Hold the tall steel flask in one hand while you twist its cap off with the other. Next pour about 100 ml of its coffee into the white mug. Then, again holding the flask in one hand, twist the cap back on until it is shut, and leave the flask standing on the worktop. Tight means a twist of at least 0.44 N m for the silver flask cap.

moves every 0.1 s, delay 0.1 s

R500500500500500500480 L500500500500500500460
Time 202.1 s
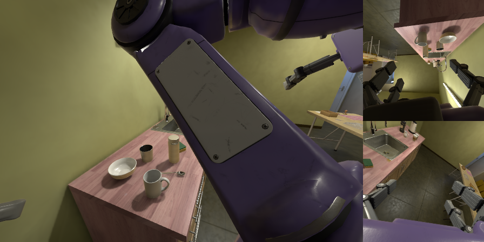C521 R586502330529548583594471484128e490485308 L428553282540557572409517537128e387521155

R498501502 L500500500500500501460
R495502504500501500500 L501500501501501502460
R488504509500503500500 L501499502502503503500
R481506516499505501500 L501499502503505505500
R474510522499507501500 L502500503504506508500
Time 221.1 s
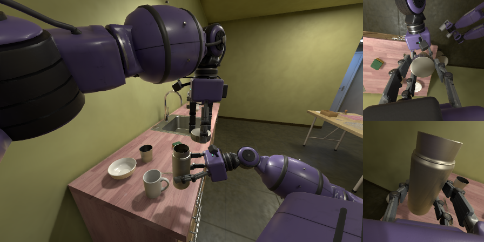C521 R500587342405529505505500600066e623582286 L517544339499600500500500400057e459502281

R499499500
hold
R500500503502500500500
R498501506504500499500
R496502512506500499500
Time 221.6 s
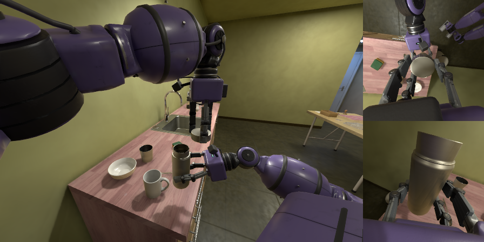C521 R499588343405529506505498600066e622582286 L517544339500600500500500400057e459502281

R494504517509501499500
R493506522512501498500
R492506525514502497500
R490506526515502497500
R489507526516502497500
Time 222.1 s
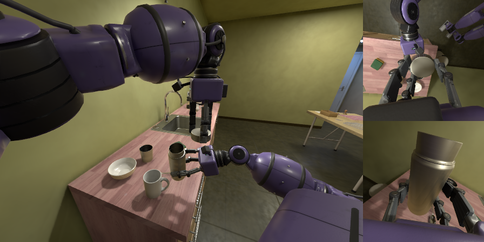C521 R495591355406531514506477597066e619583293 L517544339500600500500500400057e459502281

R489507525517502497500
R490506523517502497500
R489506522516502497500
R488506520516501497500
R488507519517502497500
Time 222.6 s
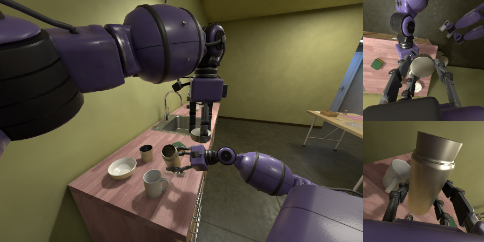C521 R488595368408530526507447585066e613585300 L517544339500600500500500400057e459502281

R488507518517502497500
R488507517516502497500
R488506515516502497500
R487506513516502497500
R487506512516501497500
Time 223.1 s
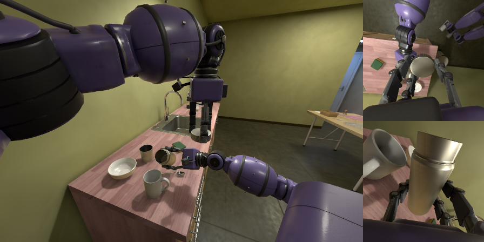C521 R481599378411525538506423564066e606589306 L517544339500600500500500400057e459502281

R488505510514501498500
R489504507512501498500
R492504505510501498500
R494502503508501499500
R496501502505501499500
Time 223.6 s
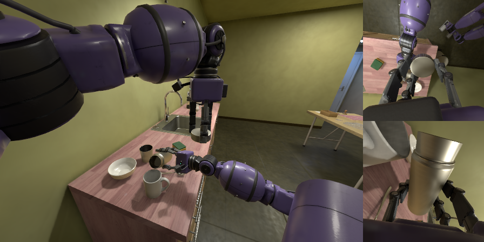C521 R475603382413519545503410544066e599597307 L517544339500600500500500400057e459502281

R497500501
R499499501501500500500
hold
hold
hold
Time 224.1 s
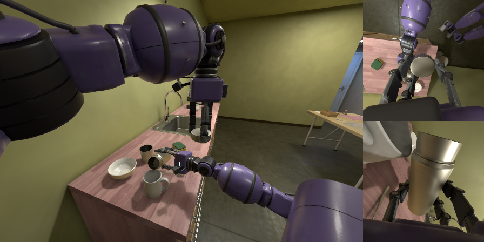C521 R474603383413518546502408540066e597599307 L517544339500600500500500400057e459502281

R500499499
hold
R500498500502500500500
R500496500505500499500
R500495500506500499500
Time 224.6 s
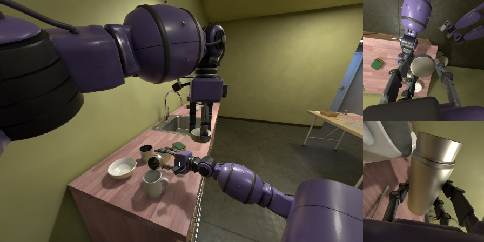C521 R474603383413517546502408538066e597599307 L517544339500600500500500400057e459502281

R500495500505500499500
R500496500505500499500
R500496500505500499500
R500496500504500499500
R500496500504500499500
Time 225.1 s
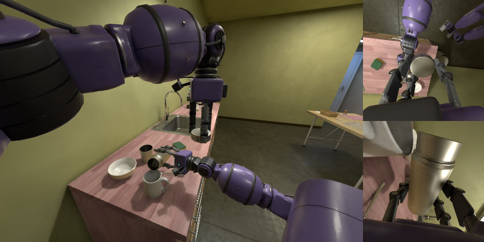C521 R474601383413514548500404528066e597600306 L517544339500600500500500400057e459502281

R500496499504500499500
R500496499504500499500
R500496499504500499500
R500496499504500499500
R500497500504500499500
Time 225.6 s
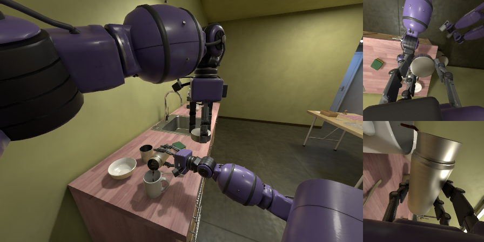C521 R474599383414512549498402521066e597601306 L517544339500600500500500400057e459502281

R500497500504500500500
R500497500503500500500
R500497499503500499500
R500497499503500499500
R500497499503500499500
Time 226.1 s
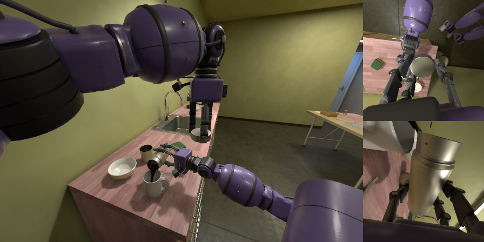C521 R474598383414510550497401514066e597601305 L517544339500600500500500400057e459502281

R500497499503500500500
R500498499502500500500
R500498500502500499500
R500498500502500499500
R500498499502500500500
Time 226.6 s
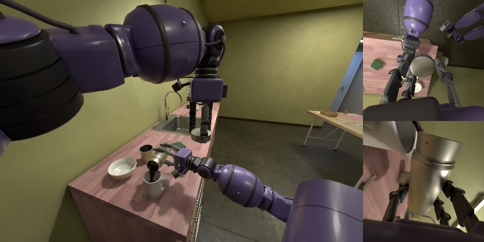C521 R474597383414509550495401509066e597602305 L517544339500600500500500400057e459502281

R500498499
R500498499501500500500
hold
R501499500
hold
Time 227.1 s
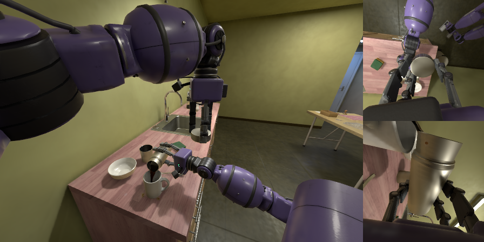C521 R474596382414508550495400507066e597602305 L517544339500600500500500400057e459502281

R500501501497500501500
R500504501493500502500
R500506501491500502500
R500508501489500502500
R500508500488500503500
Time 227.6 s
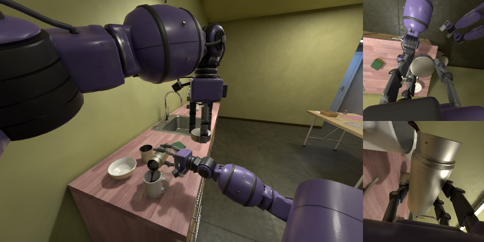C521 R474598383414511549498402518066e597601305 L517544339500600500500500400057e459502281

R500508500487500503500
R500507500488500503500e503492505
R502506498488499503500e505490505
R507501495486499503500e510486503
R513495492484499503500e516479502
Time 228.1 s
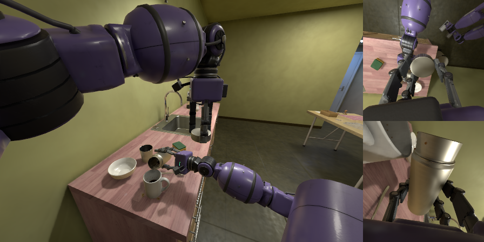C521 R475603382413518545503409542066e598598307 L517544339500600500500500400057e459501281

R516491489484499503500e519475500
R515491487483498503500e518476499
R514491486483498503500e516480497
R514492484483498503500
R514491483483498503500
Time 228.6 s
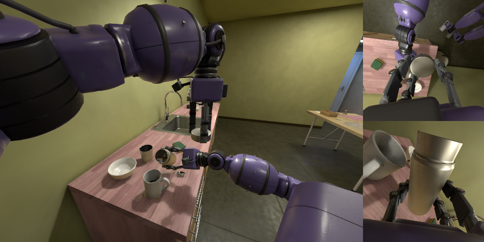C521 R483598376410526535506428569066e607586306 L517544339500600500500500400057e459501281

R514491481483498503500
R513491479483499503500
R513491478483499503500
R512491477483498504500
R512492476483498504500
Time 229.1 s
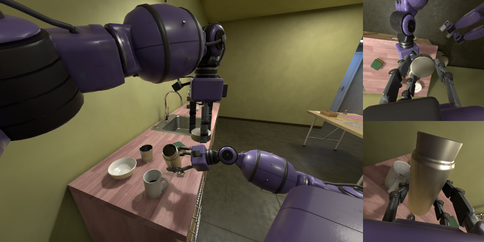C521 R491593364408531523507455589066e615581301 L517543339500600500500500400057e459501281

R512491473483498503500
R512491472483498503500
R511492473484499503500
R509493474486499503500
R507494478488499503500
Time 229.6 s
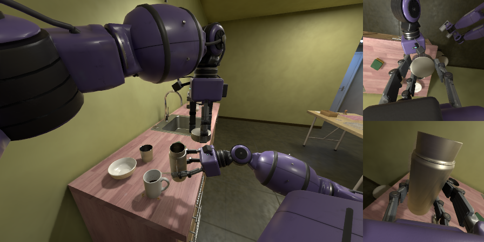C521 R497589350406531511507486599066e621579292 L517543339500600500500500400057e459502281

R506496483491499502500
R504497489494499501500
R502498493496499501500
R501499497
hold
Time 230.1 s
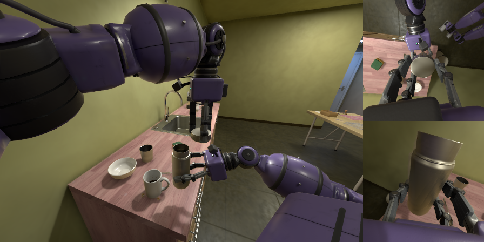C521 R499587342405529505505500600066e624579287 L517543339500600500500500400057e459501281

hold
hold
hold
hold
hold
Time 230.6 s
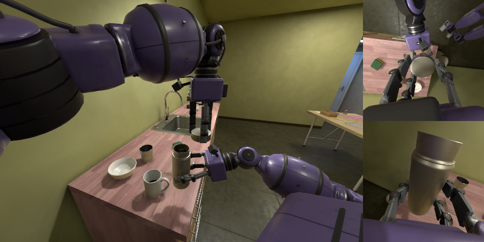C521 R500587342405529505505500600066e624580286 L517543339500600500500500400057e459501281

hold
hold
L495500501
L488500502
L478501504
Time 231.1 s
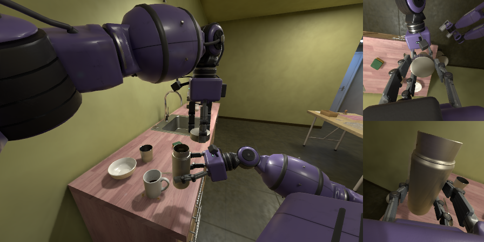C521 R499587342405529505505500600066e623580287 L516543339500600500500500400057e458501281

L472502505
L472504504
L477507503
L485509502
L492510502
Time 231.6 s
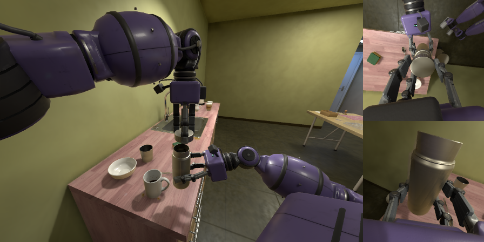C521 R500587342405529505505500600066e624580287 L502546341500600500501500400057e448503280

L497509501
L499505500
L500502499
hold
L500500500
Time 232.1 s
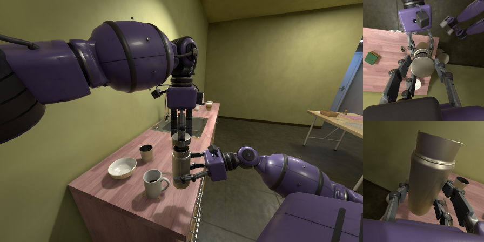C521 R500587342405529505505500600066e624580287 L501549342500600500500500400057e446505280

hold
L500501500
L500506500
L500512499
L500512499
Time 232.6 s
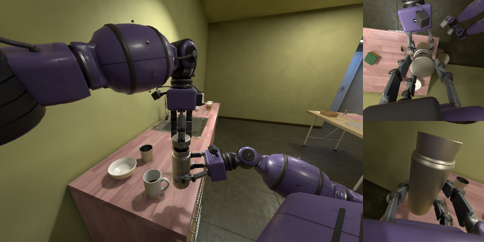C521 R500587342405529505505500600066e623580287 L501551342500600500500500400057e445505281

L500509500
L500507500
L500506500
L500505500
L500504500
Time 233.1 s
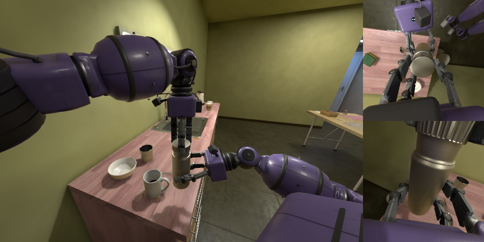C521 R500587342405529505505500600066e623580287 L501556342500600500500500400057e444508281

hold
L500501499
hold
hold
L500503500
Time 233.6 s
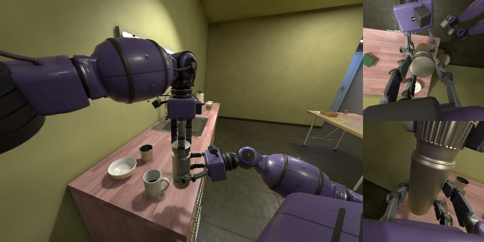C521 R500587342405529505505500600066e624580287 L501557342500600500500500400057e443508281

L500506500
L500507500
L500505500500501500500
L500503500500507500500
L500502500500516500500
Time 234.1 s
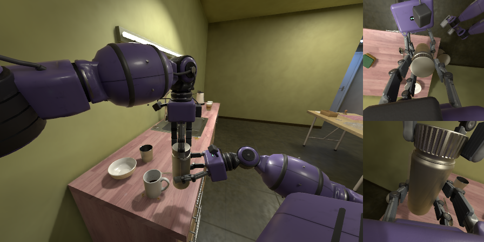C521 R500587342405530505505500600066e624579287 L501559342500600500498500400057e443510282

L500501500500527500500
L499501500500537500500
L499501500500545499500
L499502501500549499500
L499501501500551500500
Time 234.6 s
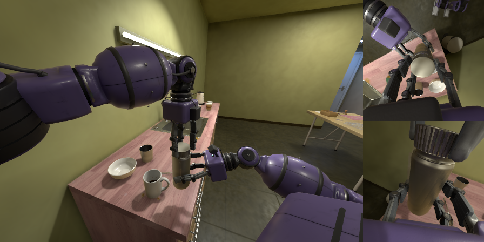C521 R500587342405530505505500600066e624580287 L500559342500600500438500422057e442512282

L499501501500551500500
L500501501500551500500
L500501501500550500500
L500501501500550500500
L500501501500551499500
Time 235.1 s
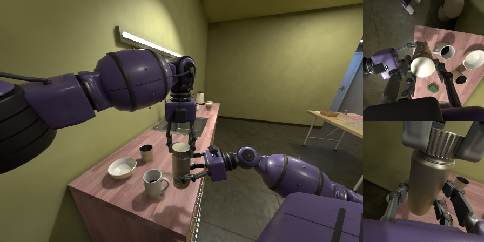C521 R500587342404529505505500600066e623580286 L500560342500600500400500508057e442515283

L500501501500551499500
L501501501500550500500
L501501501500550500500e501496500
L501501501500551500500
L501500500500551500500
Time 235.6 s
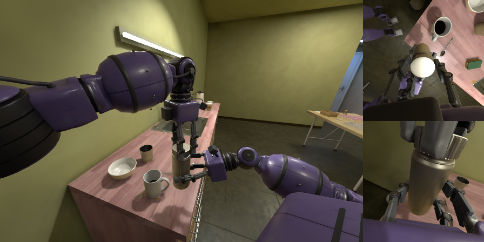C521 R499587342405529505505500600066e623580286 L500560343500600500451500587057e443517284

L501501500500550500500
L501501500500550500500
L502501500500550500500e500499500
L502501500500550500500e500493498
L501500499500551500500
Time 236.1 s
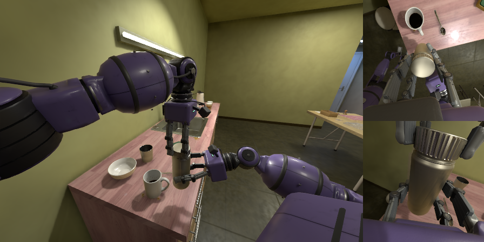C521 R500587342405529505505500600066e624580286 L501560343500600500545500589057e443517284

L501500499500551500500
L501502499500549499500
L501501499500542500500
L501500499500534500500
L501500499500526500500
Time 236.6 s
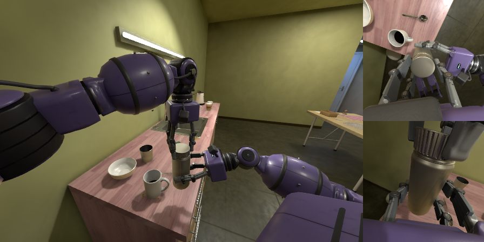C521 R499588342405529505505500600066e623580286 L501560343500600500598500521057e443518284

L500501499500520500500
L500501500500515500500
L500501500500510500500
hold
L500501499500503500500
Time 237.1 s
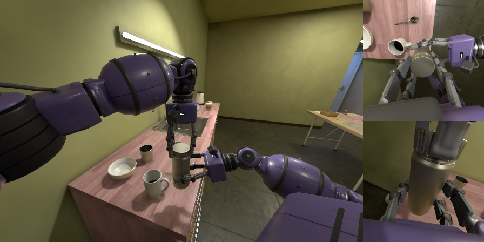C521 R499588343405529507507500600066e624579286 L501561342500600500600500493057e443519285

R500498499500497500500
hold
hold
L500501500500505500500
L500501500500507500525
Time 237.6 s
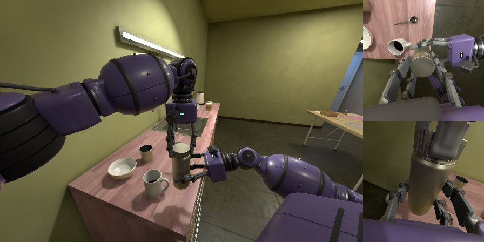C521 R499588343405530507507500600066e624579286 L501560342500600500600500493057e443519285

hold
R500499499
hold
hold
hold
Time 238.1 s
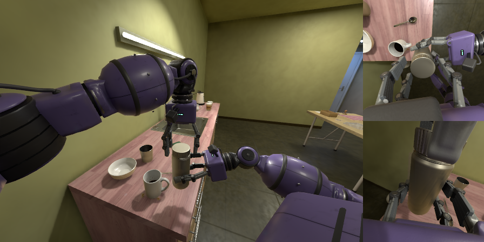C521 R499587342404529504504500600066e623580287 L501561342500600500599500488082e443519285

L500498499
R501504501 L500493499e500490498
R501508503 L500485499e503480495
R503509511500501500500 L500473498502500500500e501476492
R505509522500502500500 L499464494504500499500
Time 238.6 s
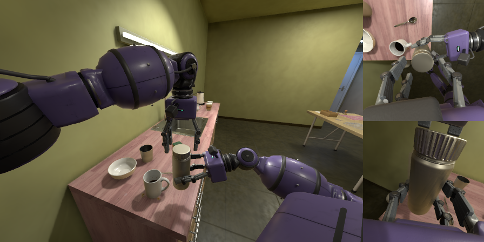C521 R500590343404529504505500600066e623581286 L501556342500600500599500487082e444515284

R506509533500503500500 L496468486509500497500
R505507541500503500500 L493477479513500496500
R503505545500503499500 L491487476515500496500
R502504547500504499500 L493493475515500496500
R502505547500504500500 L495496476514500496500
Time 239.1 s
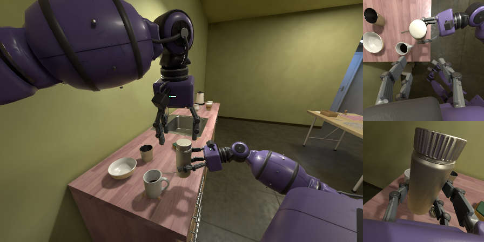C521 R502594365405529509509500600066e617585294 L499543332505597523599498487082e430506276

R502506547500504500500 L495497480512500496500
R500507547501504500500 L496499485508501497500
R498509546501504499500 L497500491504501498500
R497514544500504499500 L499500496502500499500
R496517541500504500500
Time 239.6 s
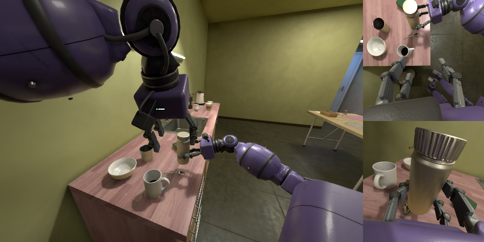C521 R502598391405529514515500599066e605587308 L496541324511591539599495486082e415507268

R495521532500503500500
R495523523
R496522514
R497519507500502500500
R499514502
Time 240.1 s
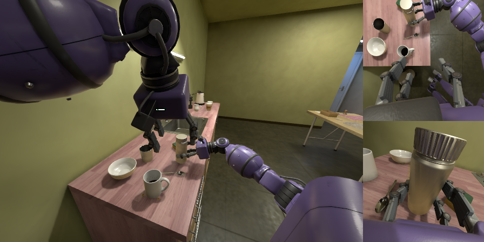C521 R499610404406529517518500598066e592593316 L497541324511591540599495486082e415507267

R500508500
hold
R500501500
hold
hold
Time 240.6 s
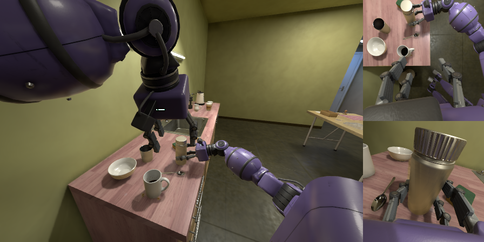C521 R499613405406529518519500598066e590595316 L497541324511591540599495486082e415507268

R500501500500500500534
hold
hold
hold
hold
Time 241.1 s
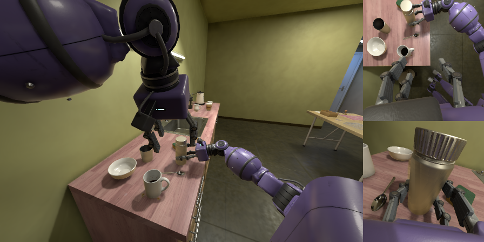C521 R499613405406530518519500598066e591595316 L497541324511591540599495486082e415507268

hold
hold
R500500500
hold
hold
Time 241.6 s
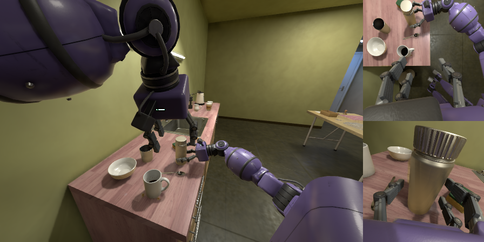C521 R499614405406529518519500598100e590595316 L497541324511591540599495486082e415507267

R504499499
R510496498
R518492496
R528488494 L500500500
R533483494e522486490
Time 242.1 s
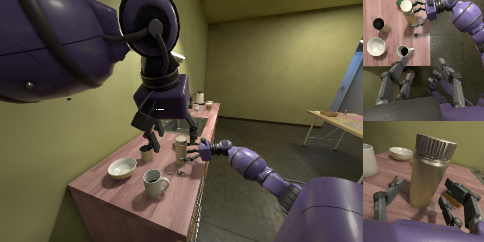C521 R505611403406529518519500598100e594594314 L497541324511591540599495486082e415507267

R533479494
R530476494
R527476494
R521478496
R513485498
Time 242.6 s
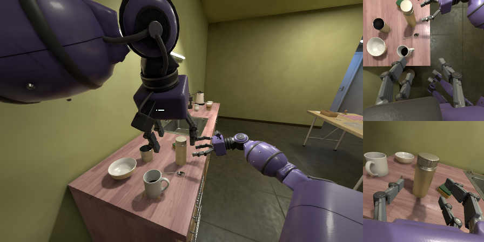C521 R522599400406530519519500598100e605586309 L497542324511591540599495486082e415507268

R506491499
R502496499
hold
hold
hold
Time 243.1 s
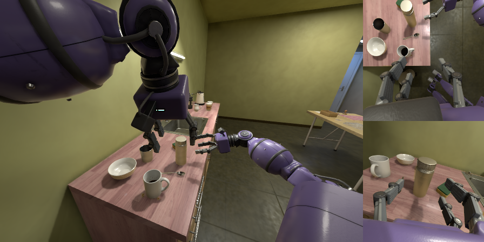C521 R525596400406529518519500598100e608584308 L497542324511591540599495486082e415507268

hold
hold
hold
hold
hold
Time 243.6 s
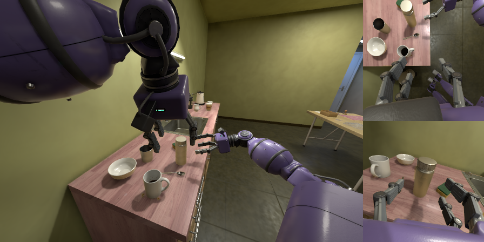C521 R525596400406529518519500598100e607584308 L497542324511591540599495486082e415507268

hold
hold
hold
hold
hold
